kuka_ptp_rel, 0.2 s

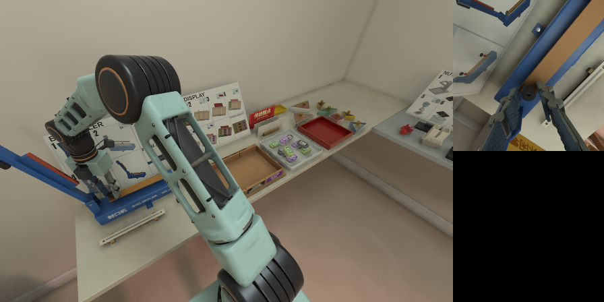R joints -9 42 22 84 -15 56 71, 550 236 109, 0 3 -100, -59 -81 -3, 33. Torso joints 350. Base. Camera -10 90 672, 62 -39 -68, -54 -84 0

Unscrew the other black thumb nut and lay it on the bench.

PTP_REL {A1 -1.20, A2 -0.44, A3 -1.90, A4 0.28, A5 1.54, A6 -0.51, A7 7.14}
GRIP(0.7)
